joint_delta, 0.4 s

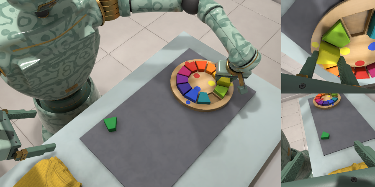R joints 72 54 -12 124 -100 111 -57, 444 -187 1012, 8 77 -63, 100 -6 5, 110. L joints 115 53 -98 74 136 -135 25, 579 451 832, -24 24 -94, -70 -71 0, 43. Torso joints 141. Base. Camera 825 -171 1600, -43 36 -83, 64 77 0

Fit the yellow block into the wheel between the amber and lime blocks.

L470501511500465532482492 B500500500
